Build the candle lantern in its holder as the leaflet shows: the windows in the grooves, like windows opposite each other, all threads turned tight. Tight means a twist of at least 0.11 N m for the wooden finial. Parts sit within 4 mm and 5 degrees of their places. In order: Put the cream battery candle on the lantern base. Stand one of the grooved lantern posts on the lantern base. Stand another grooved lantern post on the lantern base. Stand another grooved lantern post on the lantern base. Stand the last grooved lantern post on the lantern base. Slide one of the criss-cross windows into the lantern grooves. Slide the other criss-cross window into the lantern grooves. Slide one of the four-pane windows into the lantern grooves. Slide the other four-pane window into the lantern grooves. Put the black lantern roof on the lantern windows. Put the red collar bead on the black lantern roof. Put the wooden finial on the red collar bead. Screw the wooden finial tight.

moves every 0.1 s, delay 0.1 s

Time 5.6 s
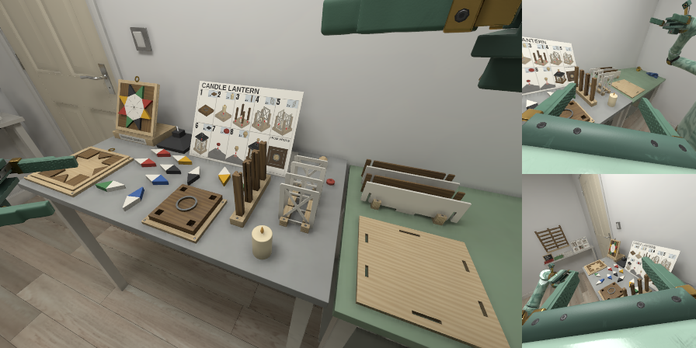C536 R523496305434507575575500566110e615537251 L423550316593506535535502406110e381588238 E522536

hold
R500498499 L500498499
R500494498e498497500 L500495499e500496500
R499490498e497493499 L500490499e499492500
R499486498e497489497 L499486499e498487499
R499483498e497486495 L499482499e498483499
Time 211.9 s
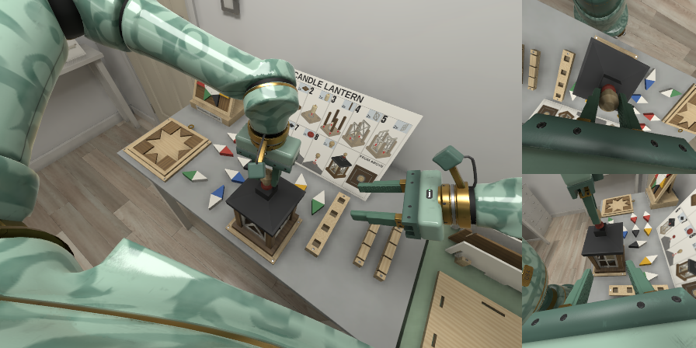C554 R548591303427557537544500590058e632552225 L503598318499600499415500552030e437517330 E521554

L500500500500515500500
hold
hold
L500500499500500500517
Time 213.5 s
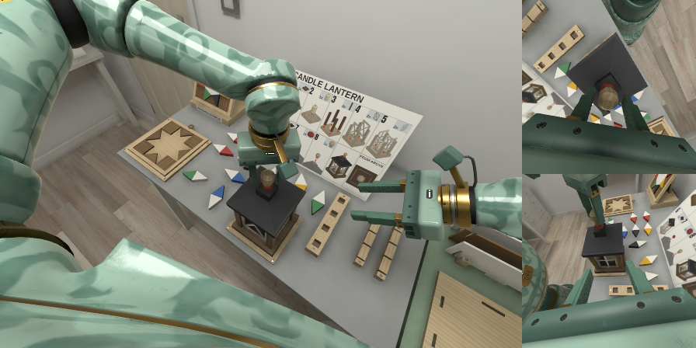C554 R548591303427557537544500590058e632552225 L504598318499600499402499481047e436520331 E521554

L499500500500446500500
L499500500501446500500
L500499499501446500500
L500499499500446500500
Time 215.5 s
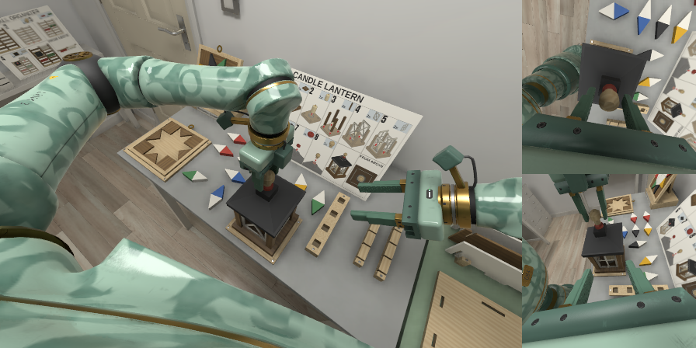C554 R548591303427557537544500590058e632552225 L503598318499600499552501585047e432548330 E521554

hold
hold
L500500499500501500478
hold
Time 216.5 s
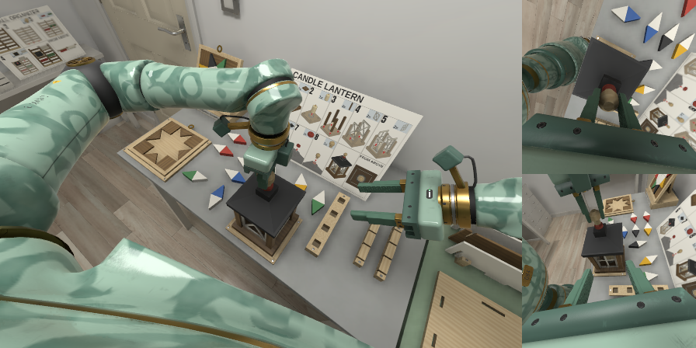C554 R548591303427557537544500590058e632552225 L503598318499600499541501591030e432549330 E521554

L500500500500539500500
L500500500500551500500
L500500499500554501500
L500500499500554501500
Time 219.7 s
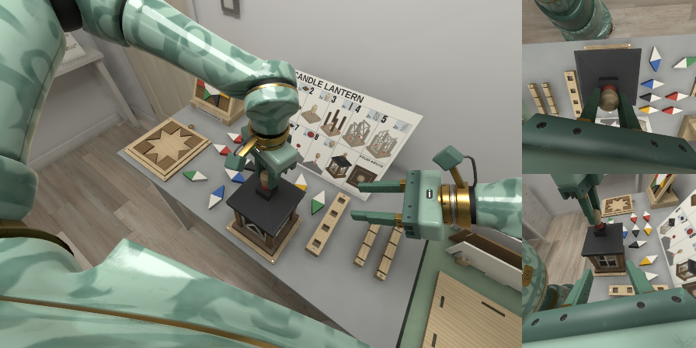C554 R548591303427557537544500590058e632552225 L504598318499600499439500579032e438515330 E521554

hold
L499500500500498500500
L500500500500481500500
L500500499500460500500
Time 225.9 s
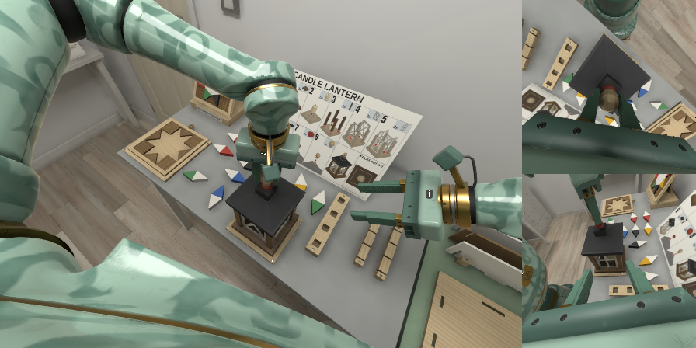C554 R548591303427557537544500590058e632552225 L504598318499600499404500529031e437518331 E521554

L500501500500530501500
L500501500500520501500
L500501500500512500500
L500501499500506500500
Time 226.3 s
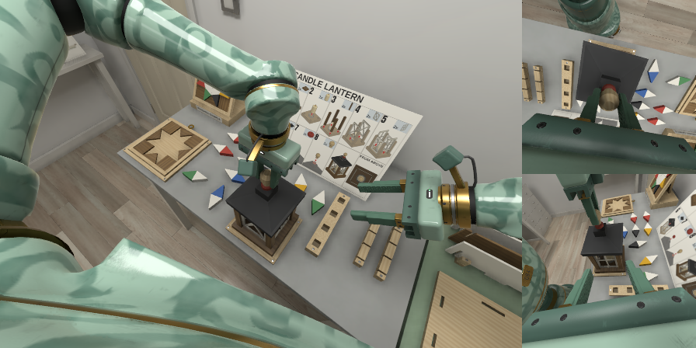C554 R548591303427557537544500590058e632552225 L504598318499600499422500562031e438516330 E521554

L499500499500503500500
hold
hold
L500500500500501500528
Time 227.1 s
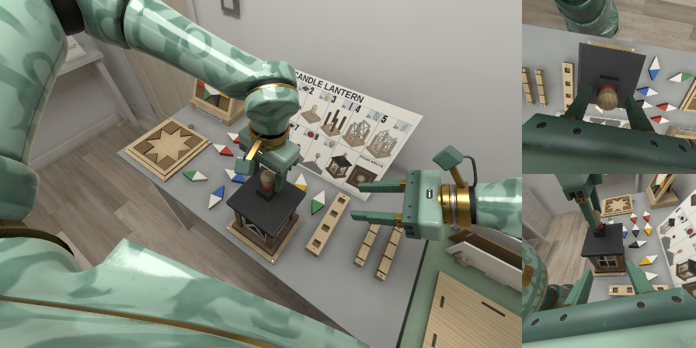C554 R548591303427557537544500590058e632552225 L504598318499600499424500565058e438516330 E521554

hold
L500495499
L500484500
L500471500
L500463500
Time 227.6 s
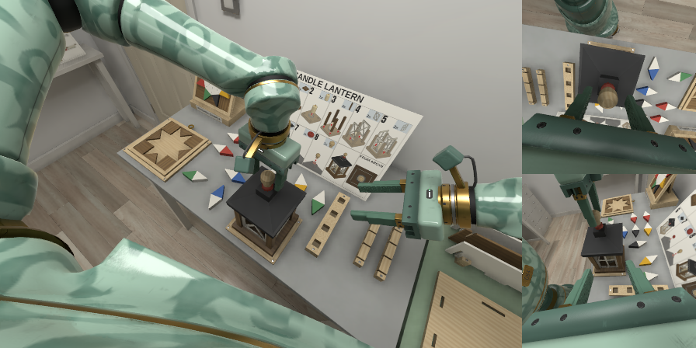C554 R548591303427557537544500590058e632552225 L504596318499600499424500565058e437514329 E521554

L500460500
L500462500
L500467500
L500473500
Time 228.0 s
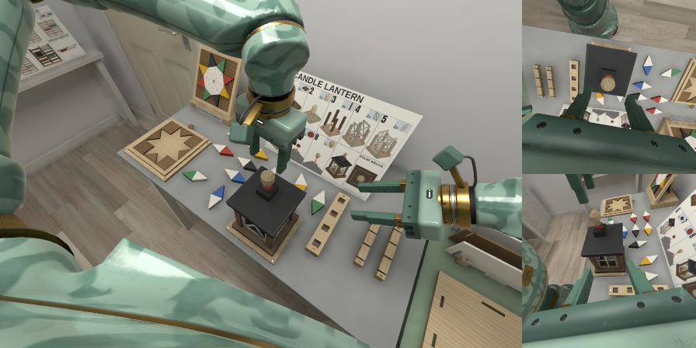C554 R548591303427557537544500590058e632552225 L504579318499600499424500565058e434506326 E521554

L500481500
L500490499
hold
L500500500
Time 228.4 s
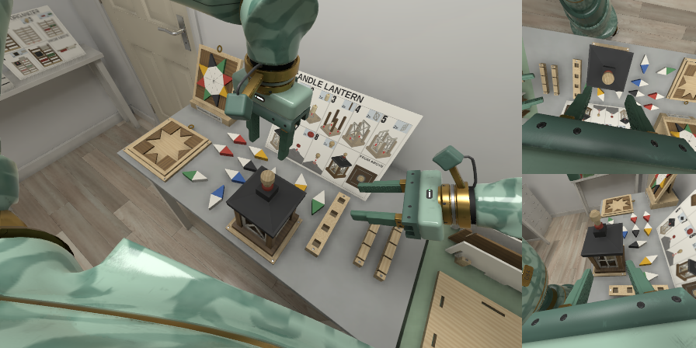C554 R548591303427557537544500590058e632552225 L504571318499600499424500565058e433501325 E521554

hold
hold
hold
hold
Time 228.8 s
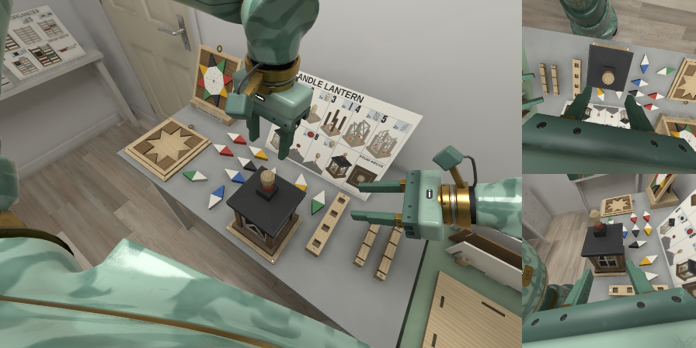C554 R548591303427557537544500590058e632552225 L504571318499600499424500565058e433501324 E521554

hold
hold
hold
hold
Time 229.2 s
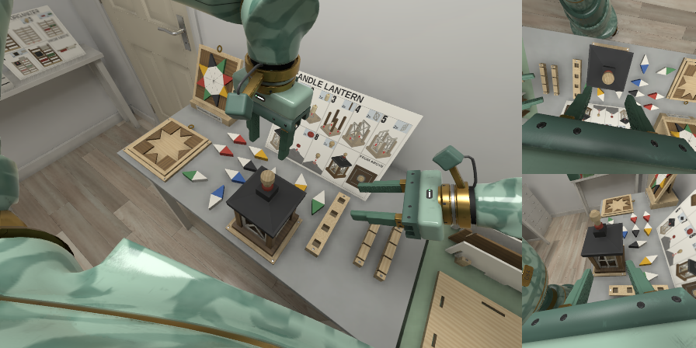C554 R548591303427557537544500590058e632552225 L504571318499600499424500565058e433501325 E521554

done
